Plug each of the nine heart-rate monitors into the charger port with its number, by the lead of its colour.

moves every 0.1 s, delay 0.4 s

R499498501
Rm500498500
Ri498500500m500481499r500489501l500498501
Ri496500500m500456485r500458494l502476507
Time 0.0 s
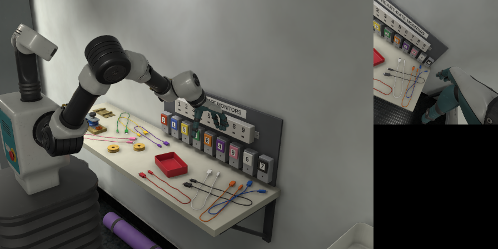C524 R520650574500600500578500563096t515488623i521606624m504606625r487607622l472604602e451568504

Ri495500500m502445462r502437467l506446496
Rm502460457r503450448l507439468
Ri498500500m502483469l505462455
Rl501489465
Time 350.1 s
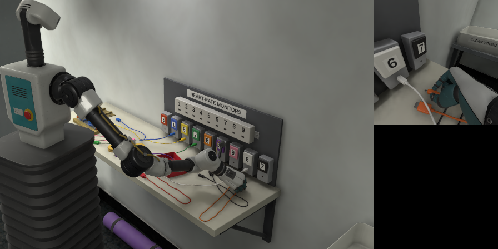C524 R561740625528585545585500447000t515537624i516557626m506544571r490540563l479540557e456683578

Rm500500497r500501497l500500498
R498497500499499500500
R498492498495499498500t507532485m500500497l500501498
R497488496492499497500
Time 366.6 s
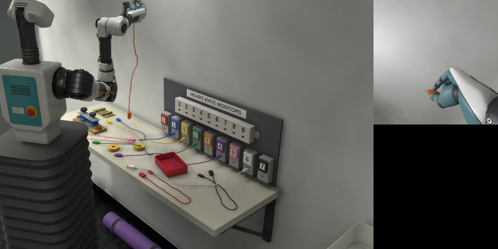C524 R442562745479452585591522535000t514537624i516556626m506545563r490543555l478542551e407657697

R497520533490495512500
R498521530490496512500
R499522527490497511500
R500522523490498510500
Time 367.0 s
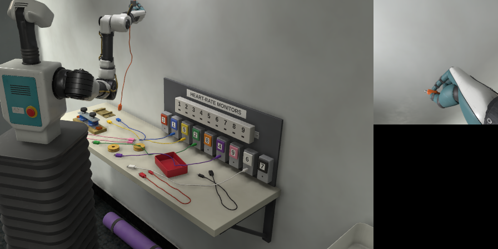C524 R439567761473456585580539546000t514537624i516556626m506545563r490543555l478542551e407655698

R501522519490499510500
R501521515491499509500
R500521511492500508500
R500520508493500507500t504532485
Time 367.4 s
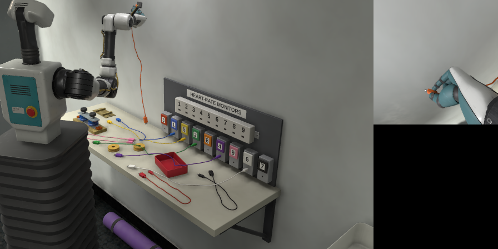C524 R439576775475463589569558544000t517536624i516556626m506545563r490543555l478542551e408653699

R499518505493500505500
R499515503494501504500
R499512502495501504500
R498509501497501503500
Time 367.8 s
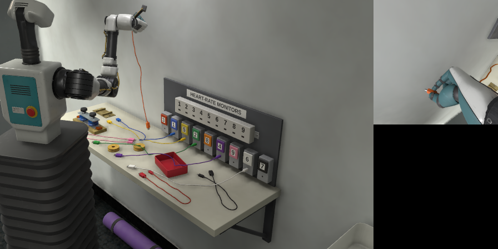C524 R440586782478471593560571537000t517536624i516556626m506545563r490543555l478542551e409652699

R499506500498500502500
R498503499498500501500
R499500498
hold
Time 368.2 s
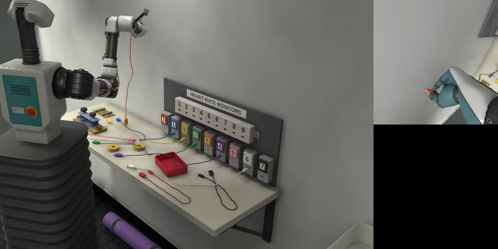C524 R440593784480477595555578530000t517536624i516556626m506545563r490543555l478542551e409653698

R498498499
Rt503532485
hold
hold
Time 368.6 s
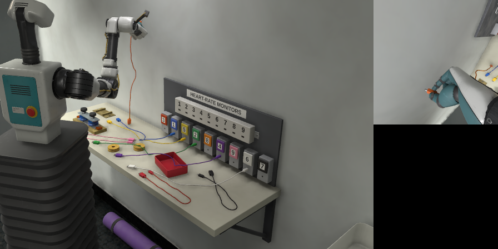C524 R441596784481480596554580528000t517536624i516556626m506545563r490543555l478542551e409654698

R507504491500503500500
R516511482499506500500
R524520472498509499500
R527526468496510498500
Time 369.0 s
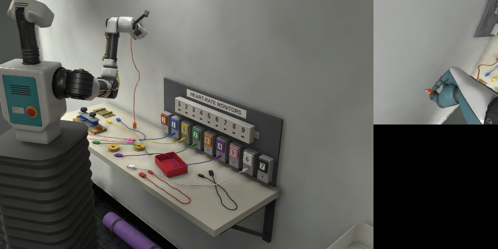C524 R441596784481480596554580528000t516536624i516556626m506545563r490543555l478542551e409654698

R529532466495510498500
R527535467494509497500
R525539469493509496500
R523542471492508496500
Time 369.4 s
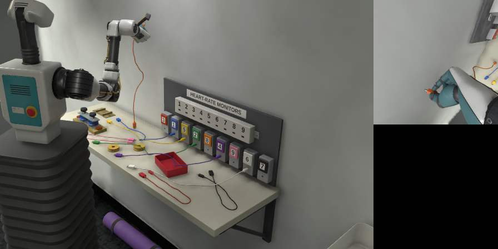C524 R446600778488481597556580523000t516536624i516556626m506545563r490543555l478542551e411659696

R522543471491508495500
R520543471490507494500
R518544469489506494500
R516543468489505494500
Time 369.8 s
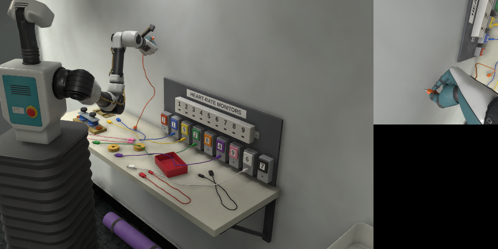C524 R459615765500489599561579509000t516536624i516556626m506545563r490543555l478542551e417671687

R515541466488505493500
R514541464487505492500
R513540463486506492500
R513539462485506493500
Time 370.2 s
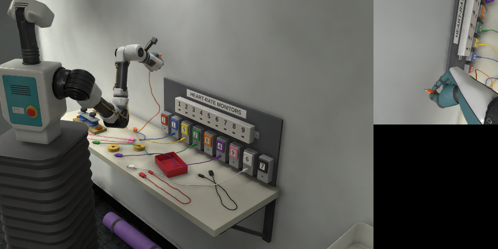C524 R468634753509502600567574492000t516536624i516556626m506545563r490543555l478542551e422683675

R513538462485505493500
R514538461484505493500
R514538461483506493500
R514537461482506493500
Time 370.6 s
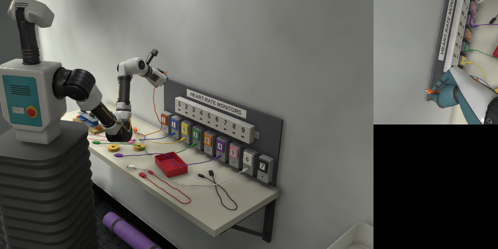C524 R474652739517518597573564475000t516536624i516556626m506545563r490543555l478542551e427693659

R514535462482506494500
R514535462481506494500
R515535462481506495500
R516535463480506495500
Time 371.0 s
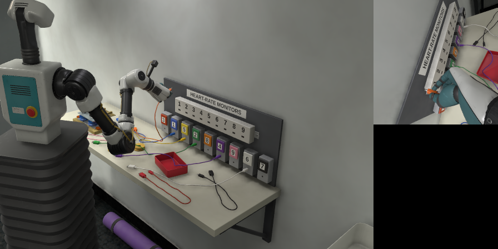C524 R481669723527537589575550457000t516536624i516556626m506545563r490543555l478542551e432698641

R518536464480506496500
R519537466480506497500
R521539469481505498500t503532485i507468482
R524541474482504499500
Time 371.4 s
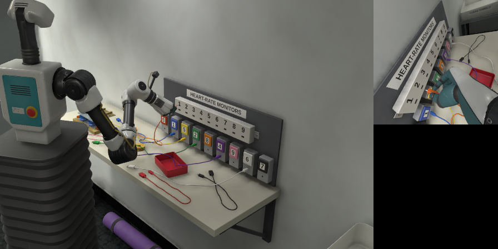C524 R487684707537555575575530441000t516536624i516556626m506545563r490543555l478542551e436699625

R528543479484503501500
R531543485487503502500
R533542491491502504500
R533540495494501505500
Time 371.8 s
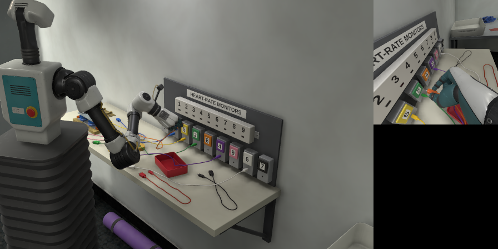C524 R496700692545571554571509430000t516536624i516556626m506545563r490543555l478542551e440696613

R527532498497501505500
R520524499499501504500
R511512500500500503500
hold
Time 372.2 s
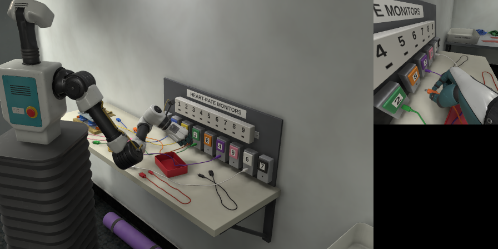C524 R508719685544581538568498427000t516536624i516556626m506545563r490543555l478542551e444694610

hold
hold
hold
R499499501
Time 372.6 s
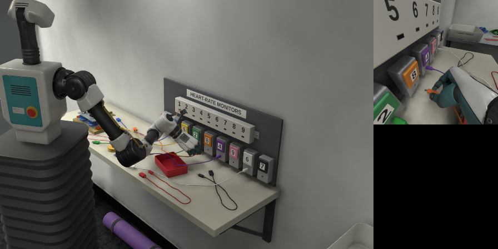C524 R517730684539585536567500426000t516536624i516556626m506545563r490543555l478542551e446692613

R500499502
R500499502
hold
hold
hold
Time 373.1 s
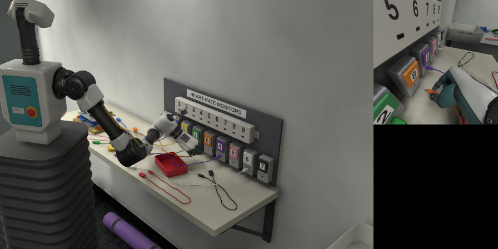C524 R517730684539585536568500426000t516536624i516556626m506545563r490543555l478542551e446692613

R502499503501503499500
R505499506501505498500
R506499508502506498500
R506499508502506498500
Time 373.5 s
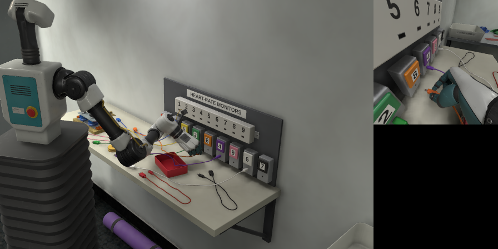C524 R517730684539585536568500426000t516536624i516556626m506545563r490543555l478542551e446692613

R506499507502506498500
R505498506501505498500t502531485
R502498503
R500498501500501500500
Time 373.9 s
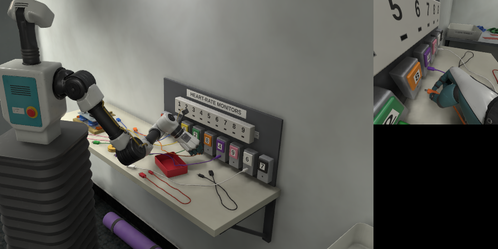C524 R519730686542584535564500423000t516536624i516556626m506545563r490543555l478542551e445693618

hold
hold
hold
Rt507531485
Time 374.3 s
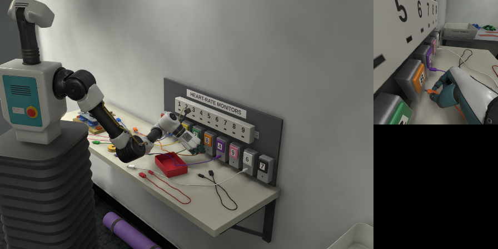C524 R522730688546582534558500419000t514536624i516556626m506545563r490543555l478542551e444694623

R500498500
hold
R500498499
Rt509532486
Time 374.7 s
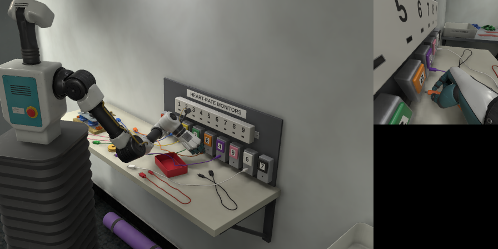C524 R522730688546582534558501419000t511537624i516556625m506545563r490543555l478542551e444694623

hold
hold
hold
R503498500
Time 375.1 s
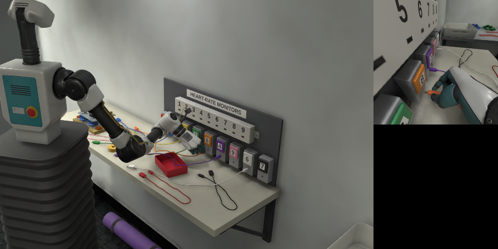C524 R522730688546582534558501419000t512536624i516556625m506545563r490543555l478542551e444694623

R507498500
R507498501t508533484i506469483
R504498503
R503498504500502500500
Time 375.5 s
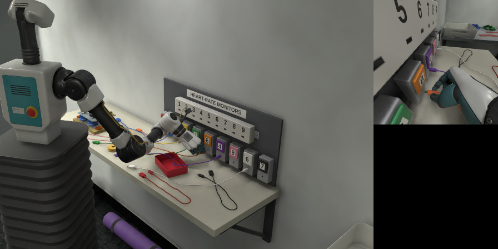C524 R522730688546582534558501419000t513536625i516556625m506545563r490543555l478542551e445694623

R502498505500503500500
R502498505
Rt511532485
hold
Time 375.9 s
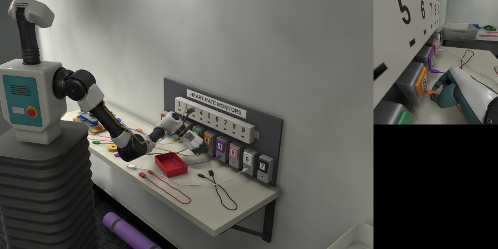C524 R525730688546582533558501419000t513536624i517556625m506545563r490543555l478542551e446693624

hold
R498499500501498499500
R495499497501497499500
R491499493
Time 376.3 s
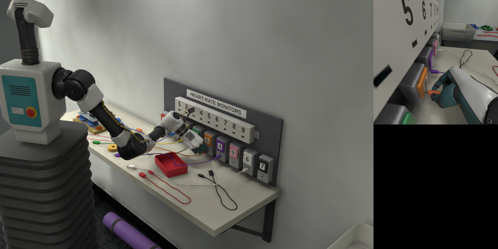C524 R525730688547583532556500417000t512537624i517556626m506545563r490543555l478542551e445693627

R488498491
R490498492
hold
hold
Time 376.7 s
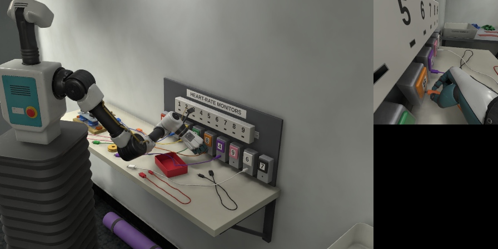C524 R525730688547582533557501418000t513536624i517556626m506545563r490543555l478542551e445693624

hold
hold
R499498502499497500500
R499498505499494500500t501533484
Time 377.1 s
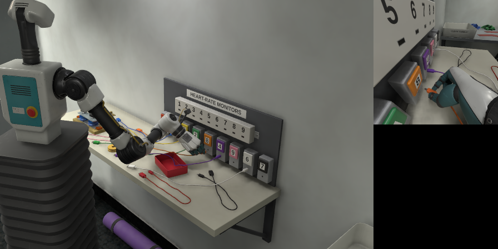C524 R522730685546582534558501419000t519536625i517556626m506545563r490543555l478542551e445694620

R499499506500492500500
R499499505500493500500
R499498503500495500500
hold
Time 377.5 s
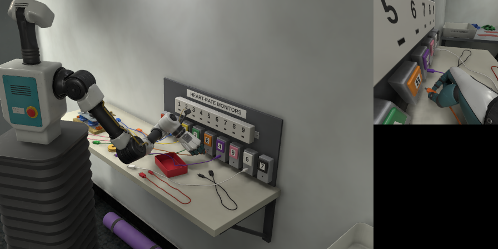C524 R522730686546582534559500419000t520536625i517556625m506545563r490543555l478542551e445693620

hold
hold
R500499501t500532484i506469483
R502499503
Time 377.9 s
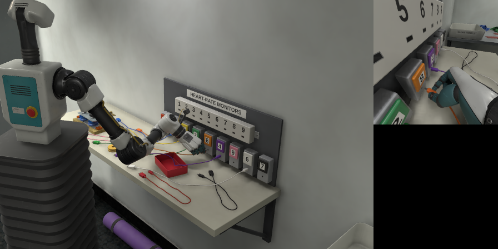C524 R522730688543582538566500425000t519536625i517556626m506545563r490543555l478542551e446693618

R503499504
R503498504
R502498504500502500500
R502498505500503500500
Rt500532485
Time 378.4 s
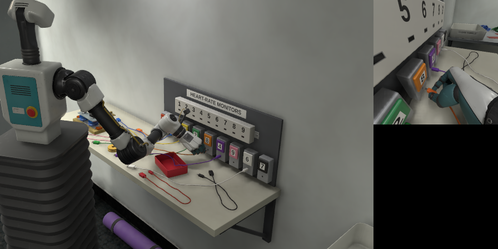C524 R522730688542582538566500425000t519536625i516556625m506545563r490543555l478542551e446693619

hold
hold
R501499502500507500500
R502499503500514500500
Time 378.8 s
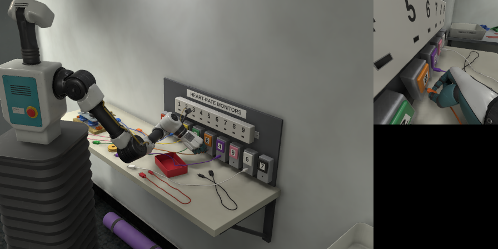C524 R524730690543582537565501424000t518536624i516556625m506545563r490543555l478542551e446693622

R501498505500512501500
R502498505499506502500
R503498504498502502500
R503498504498501502500
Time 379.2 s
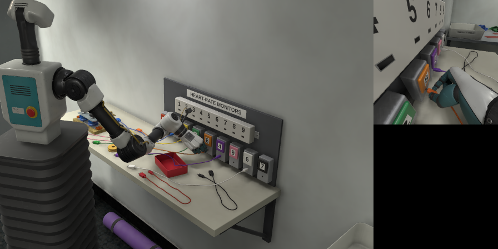C524 R524730690544582535562500422000t517536624i516556625m506545563r490543555l478542551e445693624

hold
hold
hold
R501498504500500501500
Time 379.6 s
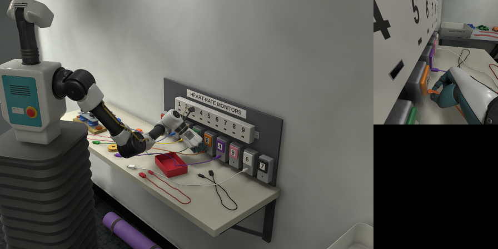C524 R524730690546584529552500415000t513537624i516556626m506545563r490543555l478542551e444693631

R502498505
R503499505t508531485
R503500505501500499500
R502500505501501499500
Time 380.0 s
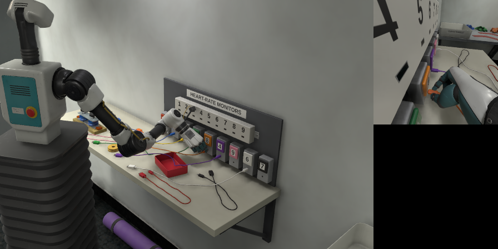C524 R525730690545585527552500415000t512537624i516556626m506545563r490543555l478542551e445693633

R502500506501501499500
hold
hold
hold
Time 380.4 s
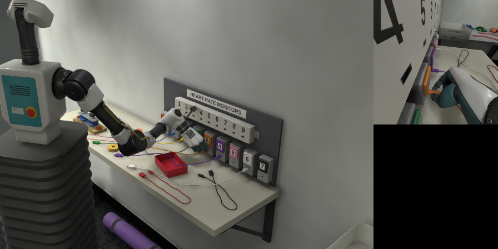C524 R525730690545585527551500414000t512537624i516556626m506545563r490543555l478542551e445692634

R501498501499493501500
R500497497498487503500t510531486
R500498497498488503500
hold
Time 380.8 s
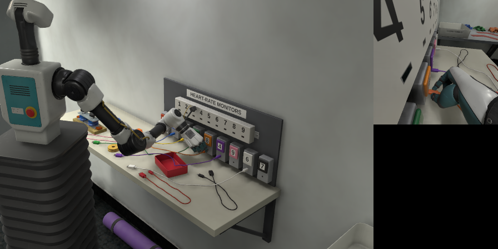C524 R525730691546585526550500413000t512537624i516557626m506545563r490543555l478542551e445693635

hold
hold
Rt503517494i503483493
Rt499500500i500499500
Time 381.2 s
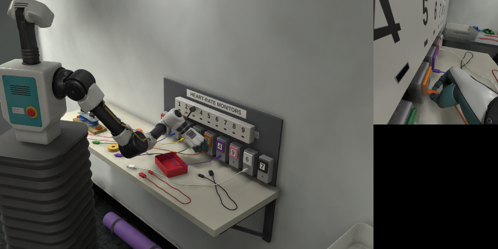C524 R525730690540587530560500420000t514536624i516556626m506545563r490543555l478542551e447692628

Rt500498500i500502500
Rt500496500i499504500
Rt500494499i499507499m500500502r500499502l500499501
Rt501494499i499507499m500497504r500498506l501497503
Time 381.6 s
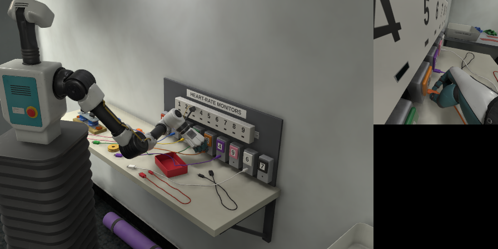C524 R525730690539587530561500421000t515536625i516556626m506545563r490543555l478542551e447692628

Rt500497500i499504500m500500505r500499505l500499504
Ri500501500m500498506r500498504l501499503
R497499499501500499500t500501500m500500507r500499505l501500505
R494500497501499498500
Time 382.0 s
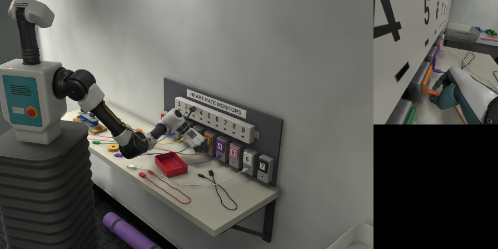C524 R525730690539587530561500421006t514531625i516561626m506545563r490542556l478542551e447692628

R492501495502498498500i500499500m500501504r500501503l500500504
R492501495502498498500r500500502
R494501496502498498500r500500501
R496500498
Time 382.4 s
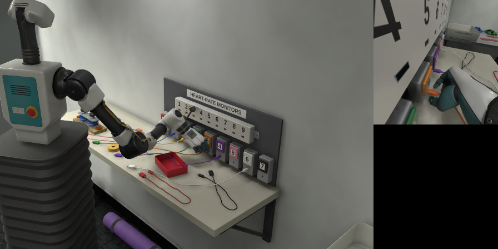C524 R525730690540587531561500421010t515528624i515565625m506542570r490540562l479539556e447692628

hold
hold
hold
Rt500504500i500496500
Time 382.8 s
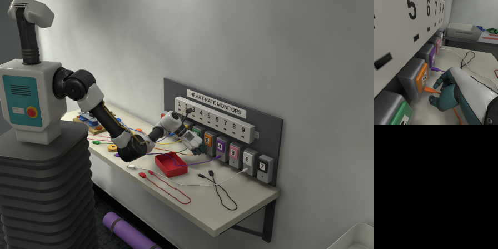C524 R522731688541585534563500422010t515529624i515564625m506543574r490540566l478539559e446693623

hold
Ri500496500
Rt500503500i500495500
Rt500503500i501495500
Rt500503500i500501500
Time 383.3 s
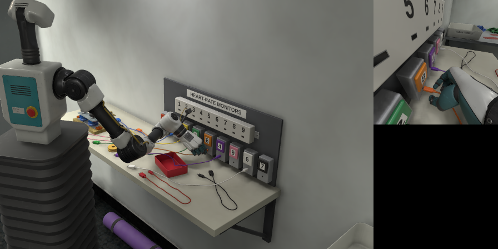C524 R522731688541584534563500423007t515531624i515562625m506543574r490540566l478539560e445693622

Rt500499500i500500499
Rt501510497i502487496m500500499r500500499l501500499
Rt502517494i504480493m500500497r500500497l501500497
Rt501514495i502485495
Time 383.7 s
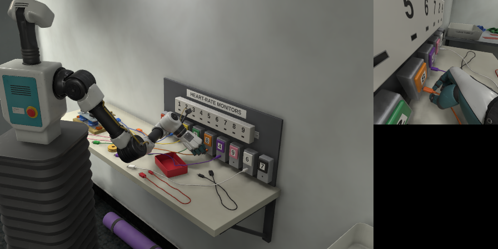C524 R522731688541584534563500423002t515534624i516559626m506543574r490540566l478539560e446693622

Rt502515495i502485494m500500497r500500497l501500497
Rt502518493i502482492m500500497r500500497l501500498
Rt502515495i502485494m500500497l500500498
Ri501485494m500500497r500500497l500500498
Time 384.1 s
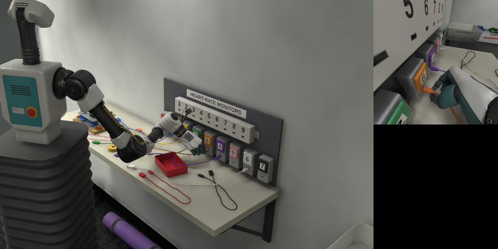C524 R522731688541584534563500423000t515536624i518556625m506544572r490540564l479539558e445693622

Rt502517494i501481492m500500497l500500498
Rt502515495i503485494m500500497r500501497l500501498
Ri503484494m500500497l500501498
R499499501500501499500t502518493i503481492m500500497r500501498
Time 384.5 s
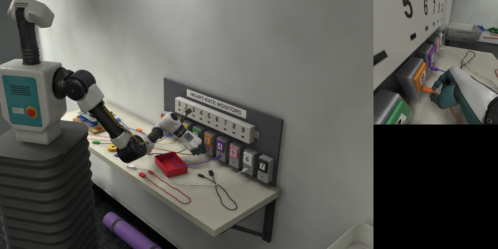C524 R522731688541584534563500423000t515536624i517556625m507544569r490540561l479539555e445693622

R499500502503504497500t503521491i504478490m500501498r500501499l500501499
R499501505505507494500t503524490i501475488m500501498l500501499
R500500507503505496500t503527488i498474486r499501499
R501499505500503500500t506530486i505470484r499501499
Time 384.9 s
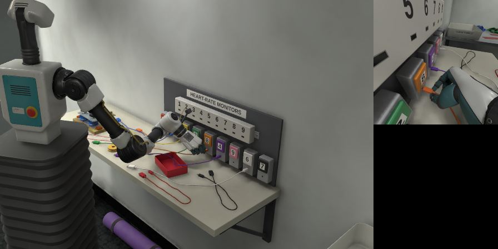C524 R522731688541584534563500423000t514536624i517556625m507544565r490540558l479540553e446693622

R503497504498500503500
R504496505498500503500r500502499
R504496505498500503500t507530486
R504496506498500502500
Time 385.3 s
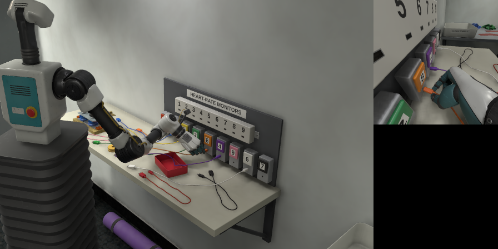C524 R522731689548581534558500418000t512537623i517555625m507545563r490542557l478541551e443695624

R504496507499500501500
R504497508500501500500
R505498508500502499500
R506499509501502499500
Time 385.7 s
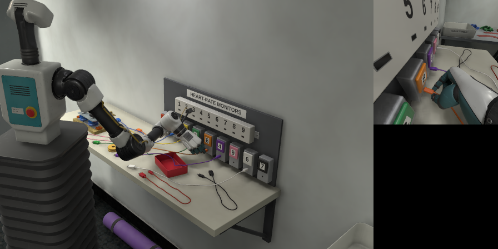C524 R522731689544584531557501418000t511537623i516555625m507545563r490543556l478542551e444694627

R506498510501502499500
R504497510
hold
Rt510528487i507467482
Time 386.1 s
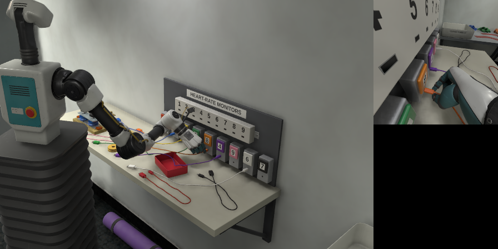C524 R523731689544585529555499416000t509538623i516556625m507545563r490543556l478542551e444694629

hold
hold
R501499505501495500500
R499499501501492500500
R498500499501490500500
